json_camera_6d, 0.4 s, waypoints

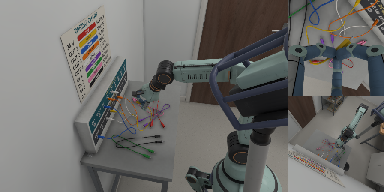R -10 40 943, -38 53 76, 9 -80 60, 2, tips 0 -9 132, 7 4 128, -7 7 133. Base. Camera 829, -2 -77 -64
{"arm": {"position": [-0.010, 0.040, 0.943], "rotation": [-0.921, -0.292, -0.258, 0.085, -0.797, 0.598], "gripper": 0.002, "thumb": [0.000, -0.009, 0.132], "index": [0.007, 0.004, 0.128], "middle": [-0.007, 0.007, 0.133]}, "base": [0.000, 0.000, 0.000]}

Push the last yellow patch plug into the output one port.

{"arm": {"position": [-0.127, 0.099, 0.914], "rotation": [-0.875, -0.154, -0.460, -0.166, -0.796, 0.582], "gripper": 0.000, "thumb": [0.000, -0.002, 0.128], "index": [0.006, 0.004, 0.127], "middle": [0.002, -0.001, 0.126]}, "base": [0.000, 0.000, 0.000]}
